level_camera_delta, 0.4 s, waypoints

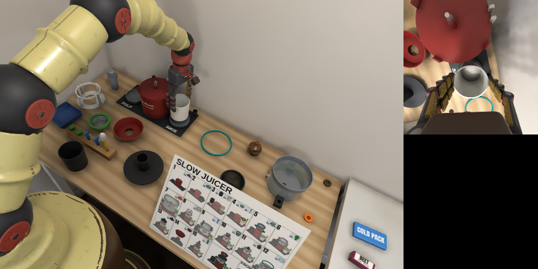R -23 776 799, 0 100 1, 69 0 73, 83. Base. Camera 904, 7 78 63, 100 -9 0

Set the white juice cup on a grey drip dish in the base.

R502522501500500500492 B501500500
